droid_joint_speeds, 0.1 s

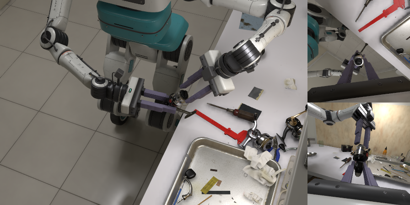R joints 55 -2 -75 68 -51 35 -79, 398 311 887, -17 98 -12, 98 18 0, 31. L joints 33 88 -19 101 125 -88 154, 391 356 963, 10 -60 -79, 68 62 -39, 40. Torso joints 280. Camera 1175 630 1954, -56 -28 -78, -40 92 -5

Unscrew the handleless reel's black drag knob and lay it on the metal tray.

[0.00, -0.01, 0.00, -0.02, 0.00, 0.01, 0.00, 1.00, -0.05, -0.06, 0.08, -0.05, -0.01, -0.06, -2.02, 0.69, -0.001]
